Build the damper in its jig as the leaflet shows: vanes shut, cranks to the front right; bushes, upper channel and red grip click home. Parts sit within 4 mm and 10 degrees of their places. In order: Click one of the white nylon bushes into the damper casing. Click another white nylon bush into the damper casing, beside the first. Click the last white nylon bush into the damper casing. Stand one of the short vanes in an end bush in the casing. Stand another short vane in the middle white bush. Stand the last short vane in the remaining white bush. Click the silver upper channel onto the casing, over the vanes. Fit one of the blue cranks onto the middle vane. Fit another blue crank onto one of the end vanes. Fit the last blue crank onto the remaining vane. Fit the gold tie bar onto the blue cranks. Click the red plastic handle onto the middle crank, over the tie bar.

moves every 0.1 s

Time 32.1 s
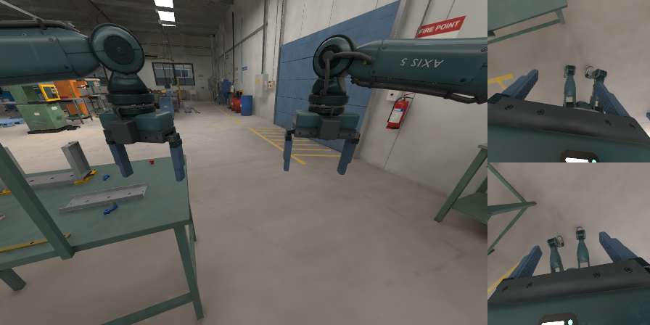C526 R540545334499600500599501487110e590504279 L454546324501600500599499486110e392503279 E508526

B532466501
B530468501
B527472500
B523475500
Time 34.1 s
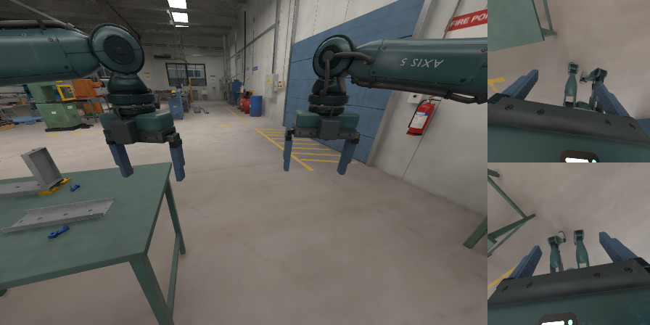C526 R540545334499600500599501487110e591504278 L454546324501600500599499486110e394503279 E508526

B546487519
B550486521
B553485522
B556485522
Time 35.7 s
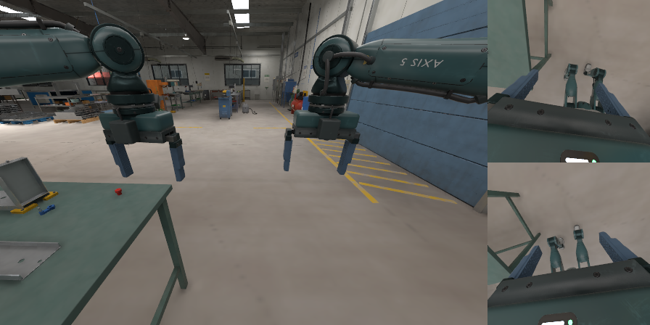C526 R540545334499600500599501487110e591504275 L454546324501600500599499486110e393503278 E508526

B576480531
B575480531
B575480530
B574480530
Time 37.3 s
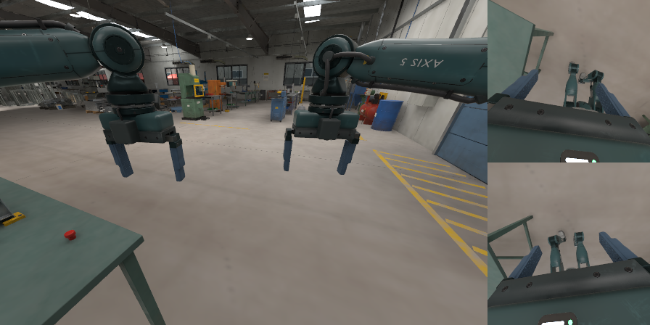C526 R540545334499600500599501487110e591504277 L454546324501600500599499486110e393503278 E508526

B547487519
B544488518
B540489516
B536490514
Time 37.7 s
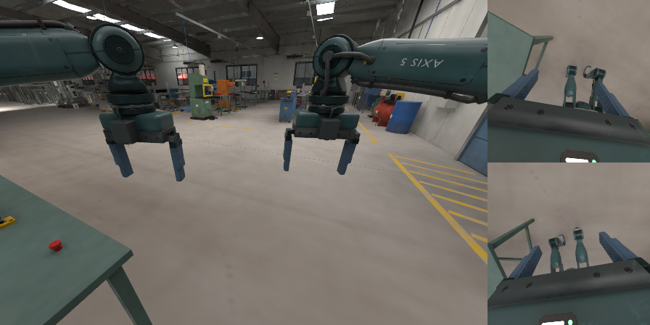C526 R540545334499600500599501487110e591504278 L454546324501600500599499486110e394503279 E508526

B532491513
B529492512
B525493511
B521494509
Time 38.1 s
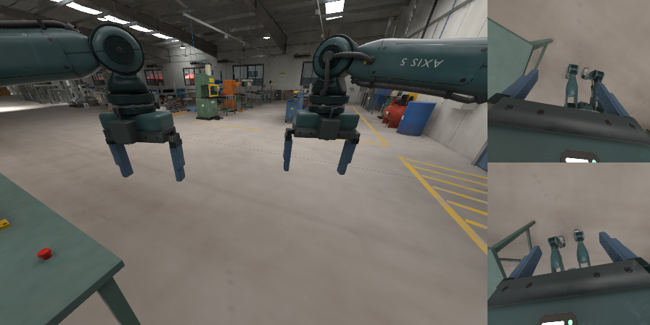C526 R540545334499600500599501487110e592504279 L454546324501600500599499486110e394503279 E508526

B516495507
B512496505
B508497503
hold
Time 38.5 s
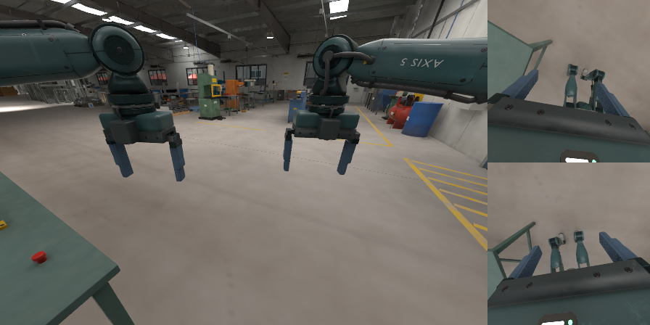C526 R540545334499600500599501487110e592504280 L454546324501600500599499486110e394503280 E508526

B504499502
B508497507
B516494514
B525492520
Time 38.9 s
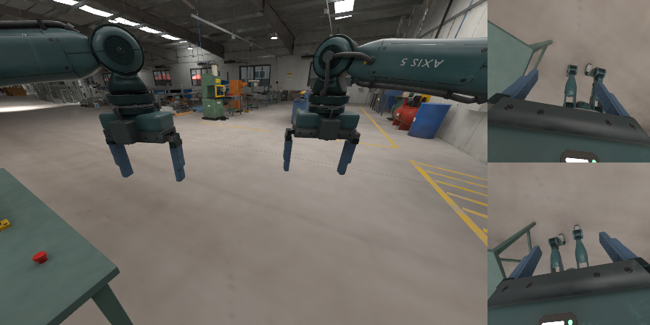C526 R540545334499600501599501487110e592504279 L454545324501600500599499486110e394503280 E508526

B533489526
B539487532
B545485538
B552483542
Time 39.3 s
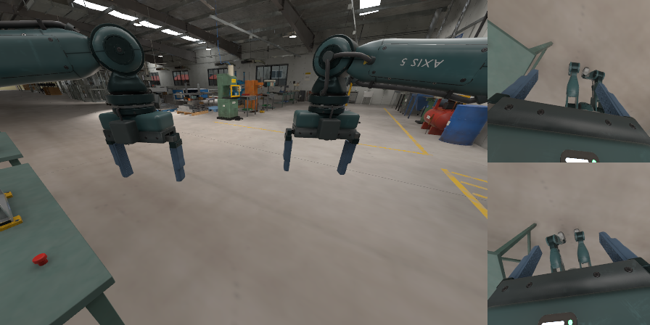C526 R540545334499600500599501487110e591504277 L454545324501600500599499486110e394503280 E508526

B557482546
B561481550
B564480553
B567479555
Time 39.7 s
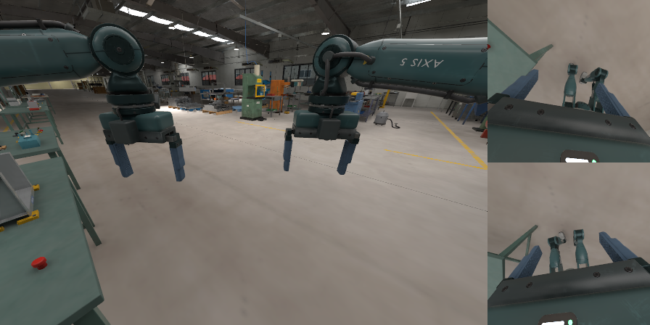C526 R540545334499600500599501487110e591504275 L454546324501600500599499486110e394503279 E508526

B569479557
B570479558
B570479557
B569479556
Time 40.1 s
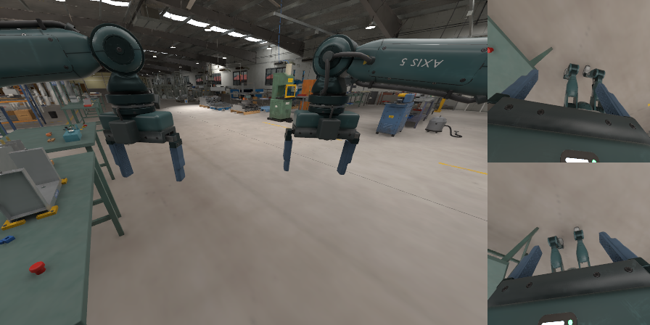C526 R540545334499600500599501487110e591504275 L454546324501600500599499486110e394503279 E508526

B567479555
B563480552
B559481549
B555482545
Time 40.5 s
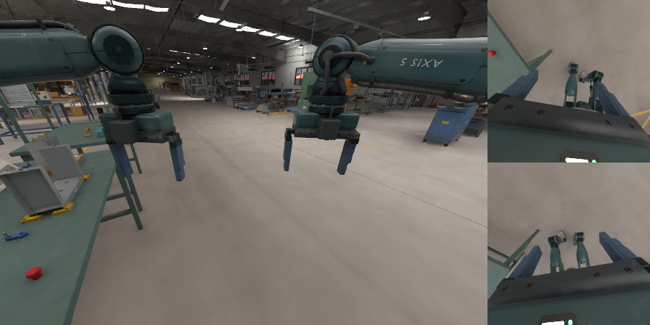C526 R540545334499600500599501487110e591504276 L454546324501600500599499486110e394503279 E508526

B550484541
B544486536
B537488531
B530490525
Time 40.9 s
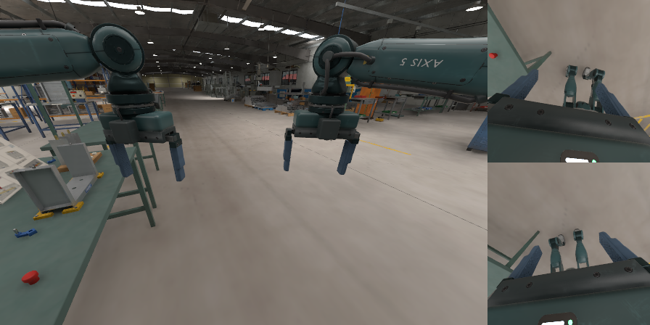C526 R540545334499600500599501487110e592504278 L454546324501600500599499486110e394503279 E508526

B522492519
B514495512
B507497506
B504499503
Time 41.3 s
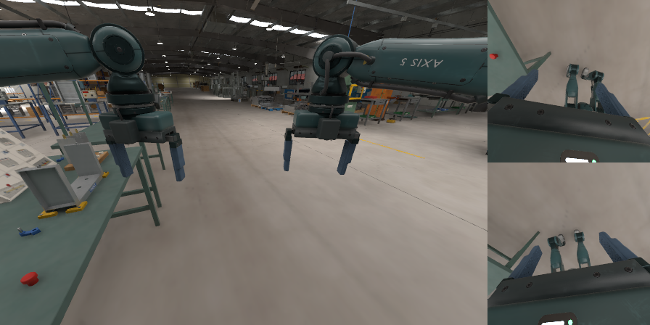C526 R540545334499600500599501487110e592504280 L454546324501600500599499486110e394503280 E508526

B506498506
B511496512
B518494518
B524493523
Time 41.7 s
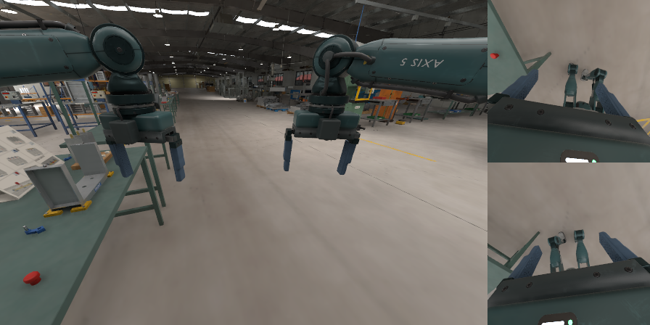C526 R540545334499600500599501487110e592504278 L454545324501600500599499486110e394503280 E508526

B530492528
B534490533
B539489538
B544488543
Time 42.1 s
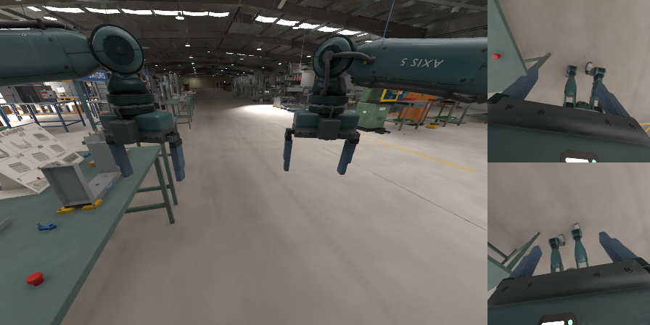C526 R540545334499600500599501487110e592504277 L454545324501600500599499486110e394503280 E508526

B549487547
B552486551
B556486555
B560485559
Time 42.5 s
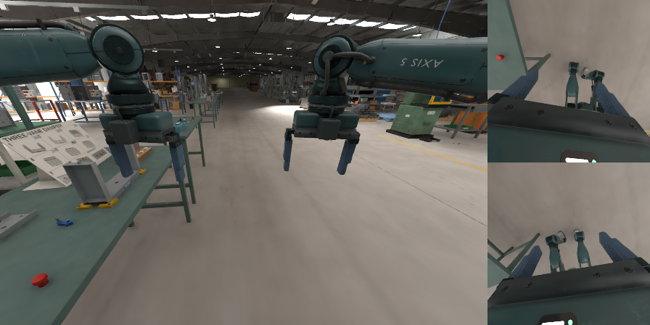C526 R540545334499600500599501487110e592504275 L454545324501600500599499486110e394503280 E508526

B563484562
B566483564
B569483566
B571483569
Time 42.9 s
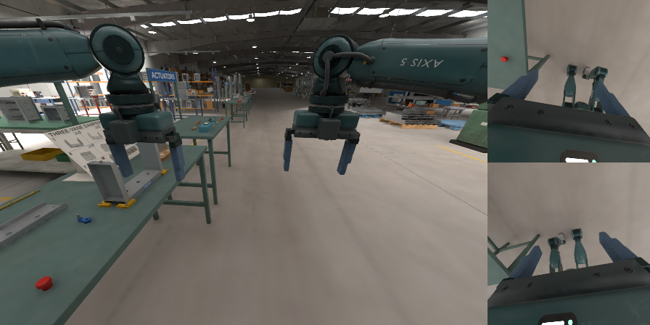C526 R540545334499600500599501487110e591504275 L454545324501600500599499486110e394503279 E508526

B572483570
B573482571
B574482572
B574482573
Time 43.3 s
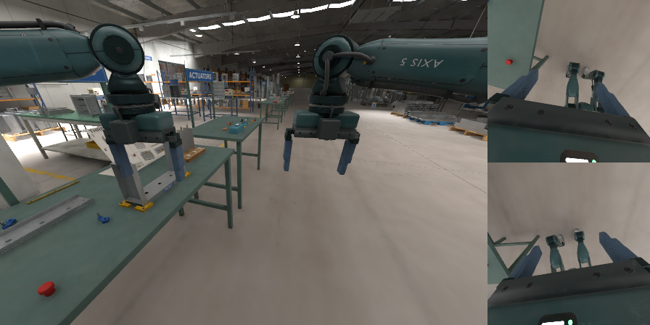C526 R540545334499600500599501487110e591504274 L454545324501600500599499486110e394503279 E508526

B574482572
B573482571
B572483570
B571483569
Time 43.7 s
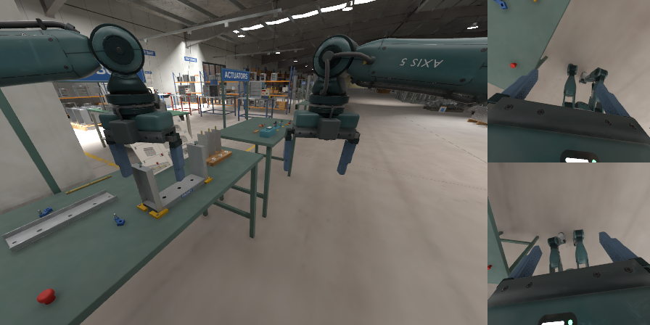C526 R540545334499600500599501487110e591504274 L454546324501600500599499486110e394503279 E508526

B569483567
B566483565
B563484562
B560485559
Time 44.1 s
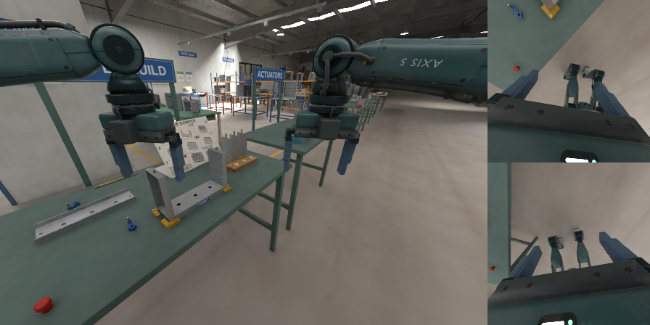C526 R540545334499600500599501487110e592504275 L454546324501600500599499486110e394503279 E508526

B557485556
B553486552
B549487548
B545488543
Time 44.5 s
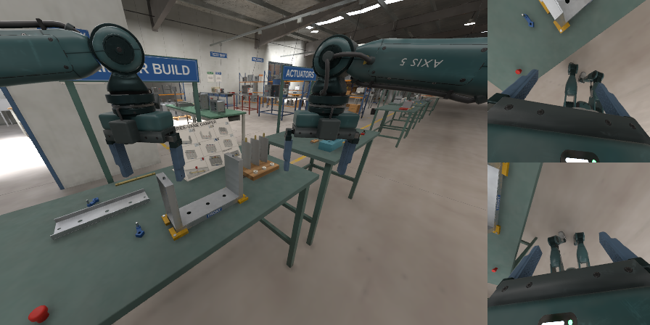C526 R540545334499600500599501487110e592504276 L454546324501600500599499486110e394503280 E508526

B540489539
B534490534
B529492529
B524493524
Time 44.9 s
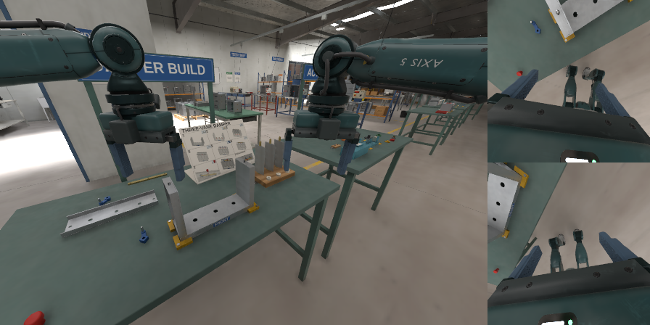C526 R540545334499600500599501487110e592504278 L454546324501600500599499486110e394503280 E508526

B519495519
B513496513
B508497507
hold
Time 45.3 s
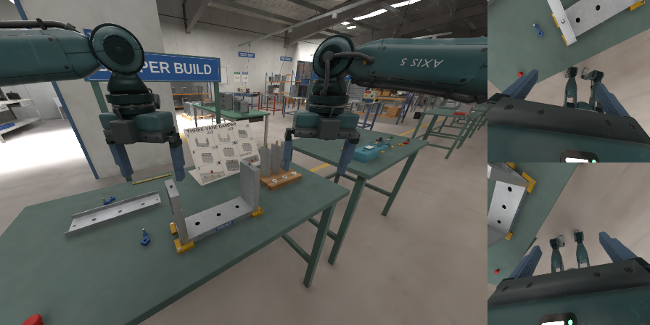C526 R540545334499600500599501487110e592504280 L454546324501600500599499486110e394503280 E508526

hold
hold
hold
hold
hold
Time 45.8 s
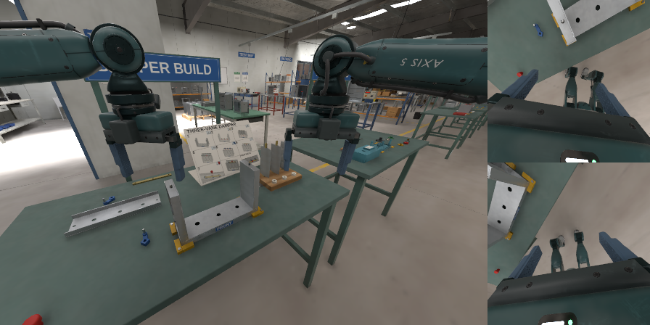C526 R540545334499600500599501487110e592504280 L454546324501600500599499486110e394503280 E508526

R500497500 L500497500
R500491500e500491500 L500491500e500491500
R500484500e500483500 L500484500e500483500
R500478500e500478500 L500478500e500478500
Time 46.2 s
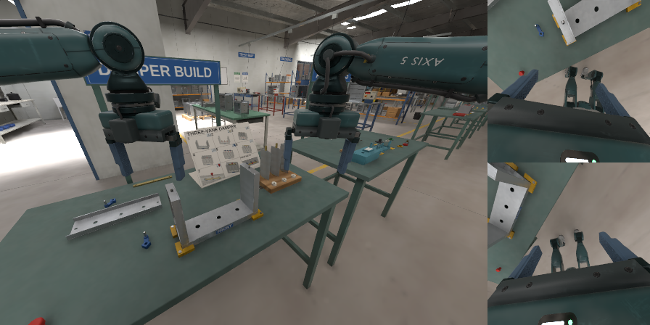C526 R540545334499600500599501487110e592505280 L454545324501600500599499486110e394504280 E508526

R500474500e499477500 L500474500e501477500
R500473500e499477500 L500473500e501477500
R500477500e500478500 L500477499e500478500
R500478500e500478500 L500478500e500478500
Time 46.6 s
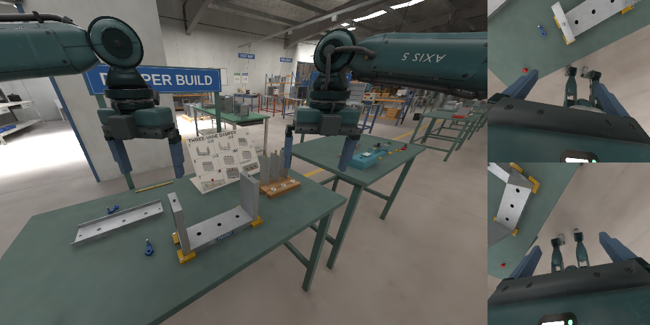C526 R540543334499600500599501487110e591504280 L454544324501600500599499486110e395504280 E508526

R500479500e500478500 L500479500e500478500
R500478500e500478500 L500479500e500478500
R500479500e500478500 L500479500e500478500
R500479500e500478500 L500478500e500478500
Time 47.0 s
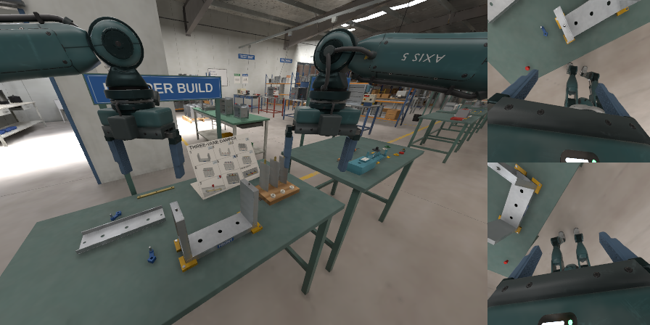C526 R540543334499600500599501486110e591504280 L454544324501600500599499486110e395504280 E508526

R500479500e500479500 L500479500e500479500
R500481500e501480500 L500481500e499480500
R500486500e502481501 L500486500e498481500
R500493500 L500493500
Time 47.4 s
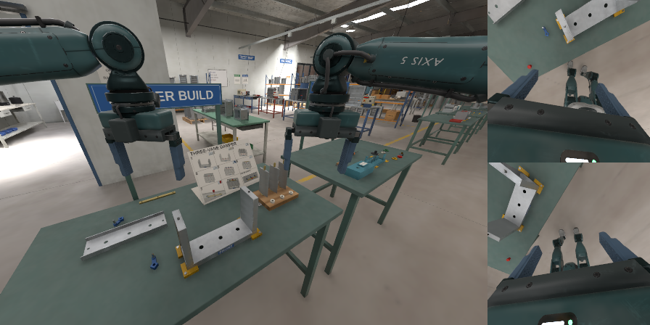C526 R540545334499600500599501487110e592505280 L454546324501600500599499486110e394504280 E508526

hold
hold
R500499500
hold
hold
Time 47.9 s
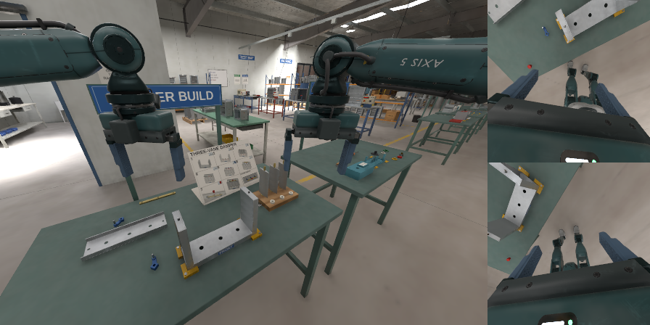C526 R540545334499600500599501487110e592504280 L454545324501600500599499486110e394503280 E508526

B501496505
B502490515
B504485522
B504486521
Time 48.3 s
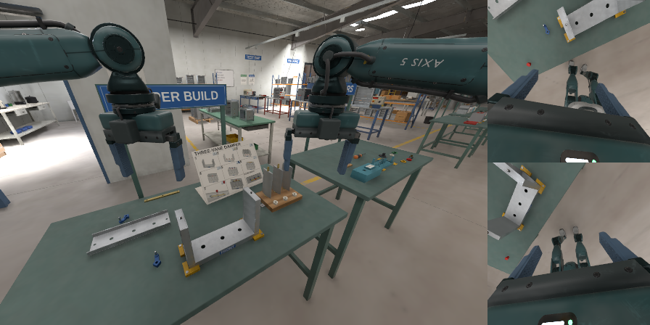C526 R540545334499600500599501487110e591504279 L454545324501600500599499486110e394503281 E508526

B503492512
B506495508
B513494511
B517493514
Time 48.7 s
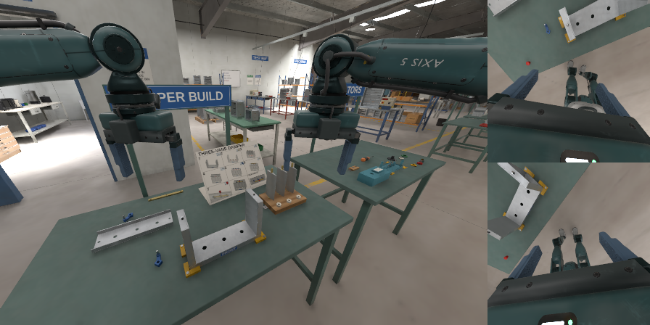C526 R540545334499600501599501487110e592504279 L454545324501600500599499486110e394503280 E508526

B512495510
hold
hold
hold
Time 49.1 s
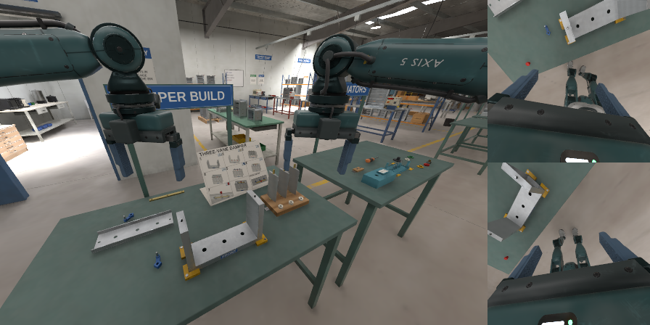C526 R540545334499600500599501487110e592504281 L454545324501600500599499486110e395503281 E508526

hold
hold
hold
hold
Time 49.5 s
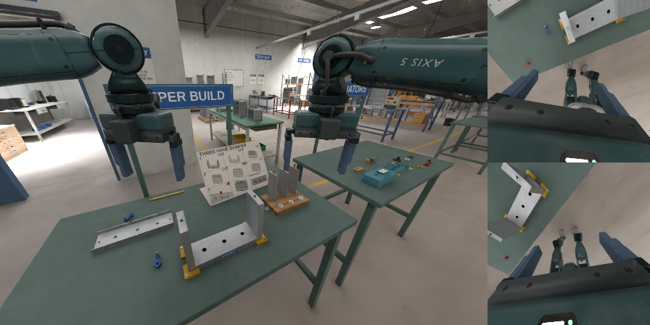C526 R540545334499600500599501487110e592504280 L454545324501600500599499486110e394503280 E508526

hold
hold
hold
B505498504
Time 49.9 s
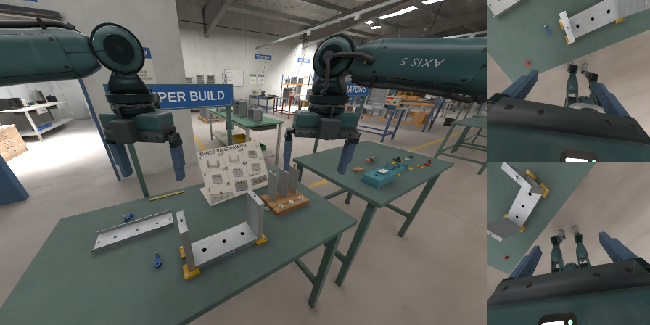C526 R540545334499600500599501487110e592504280 L454545324501600500599499486110e394503280 E508526

B515494512
B528488522
B539484530
B548480537
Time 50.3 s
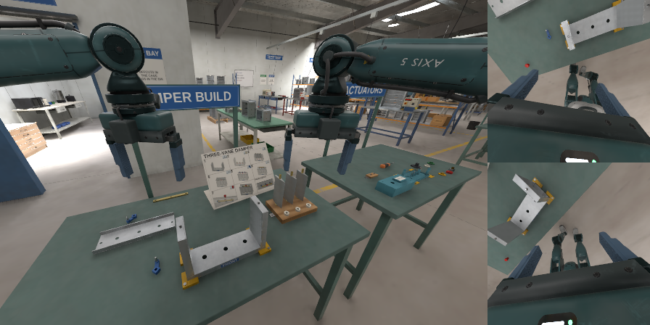C526 R540545334499600500599501486110e591504277 L454545324501600500599499486110e394503279 E508526

B555478543
B560477546
B562476548
B561476547
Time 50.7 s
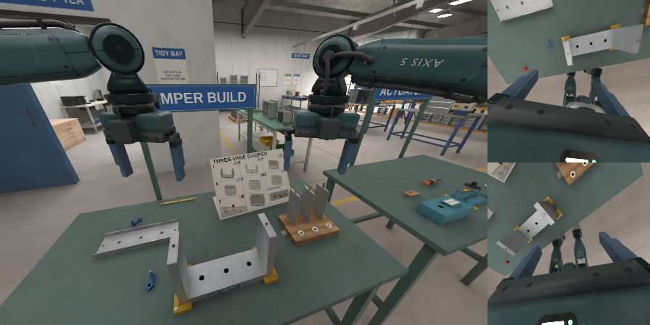C526 R540545334499600500599501487110e591504275 L454545324501600500599499486110e393503279 E508526

B557478545
B551480540
B543483533
B532487525
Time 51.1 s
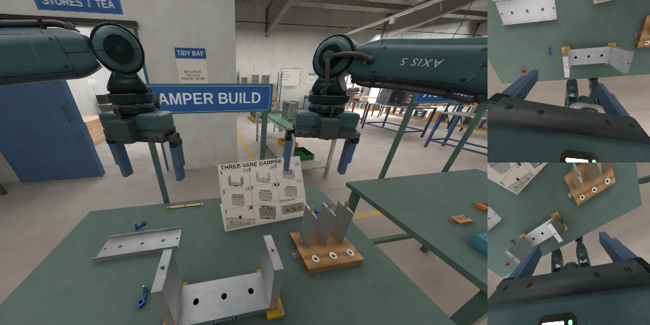C526 R540545334499600500599501487110e591504277 L454545324501600500599499486110e394503279 E508526

B521491517
B509496508
hold
hold
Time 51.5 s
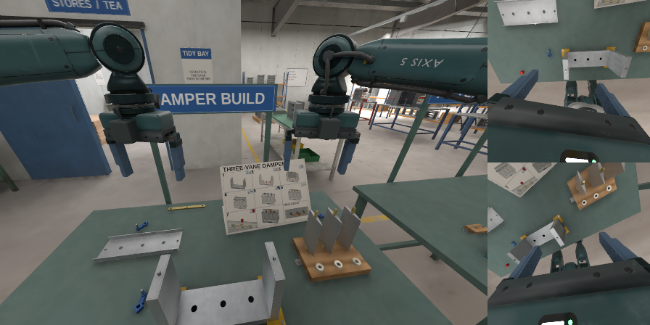C526 R540545334499600500599501487110e592504280 L454545324501600500599499486110e394503280 E508526

B501500500 E501506
E505527
E509551
E511565
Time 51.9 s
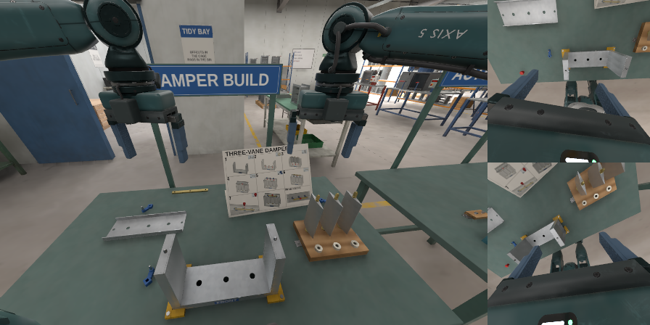C533 R543542333499600500599501484110e593501278 L456543326501600500599499484110e395500283 E509533

E510557
hold
hold
hold
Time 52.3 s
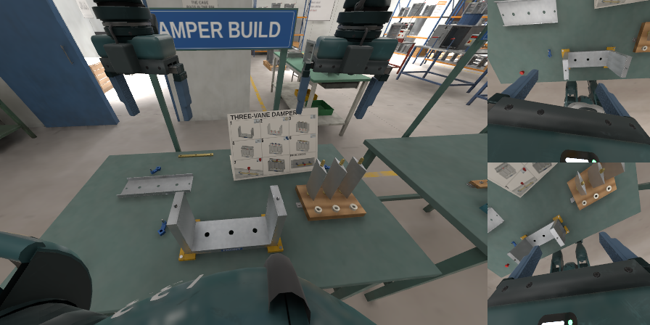C542 R546539333499600500598501482110e594498277 L459539328501600500598499481110e397497287 E511542

hold
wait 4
R497500500500501502500
R492501499499503504500
R487502498499505507500
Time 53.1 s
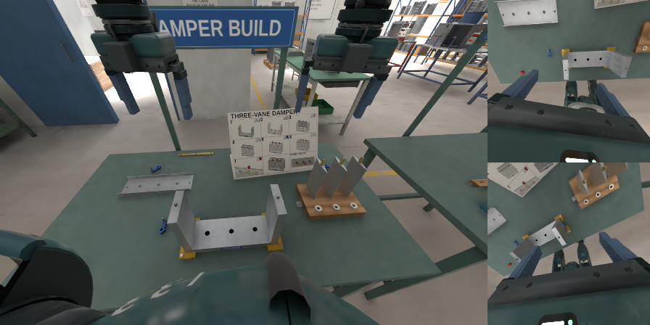C542 R544539333496600500598504480110e595498277 L459539328501600500598499481110e397497287 E511542

R482502497499507511500e503500498
R477501497498510514500e504500497
R471499496496513517500e503501498
R466496495494516520500e505503499
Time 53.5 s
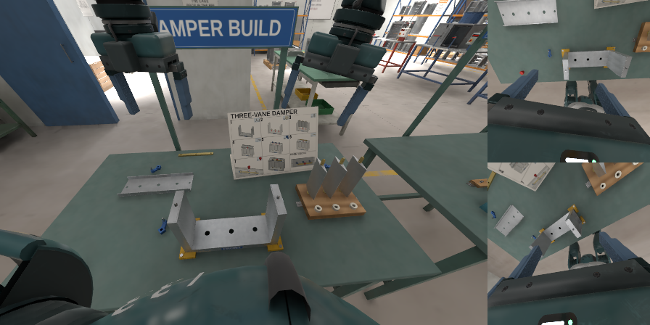C542 R535539332477597499592521466110e596498277 L459539328501600500598499481110e397497287 E511542

R463493494492519522500e506503498
R461488494488522525500e507503498
R459482495485524527500e507504498
R459475497481527529500e508505498
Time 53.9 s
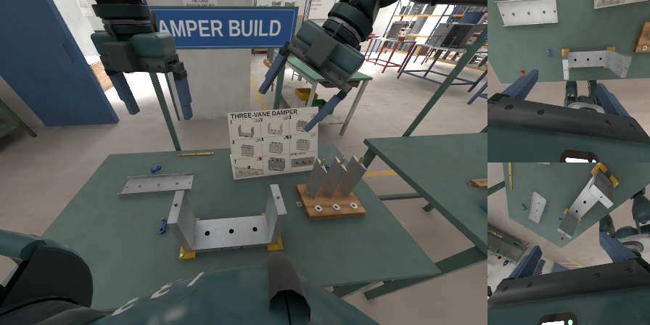C542 R518534330444583496565541436110e598500276 L459539328501600500598499481110e397497287 E511542

R460469500476529531500e508506498
R464464503471531532500e509506497
R471459509466532533500e509506497
R479456515461532534500e510506496
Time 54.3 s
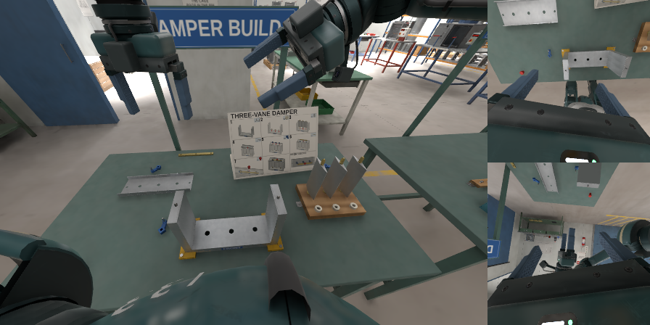C542 R503519331412548501512524404110e602502275 L459539328501600500598499481110e397497287 E511542

R488456522456532535500e510506496
R497459530451532536500e510507496
R508465536447531537500e510507496
R518475541444531537500
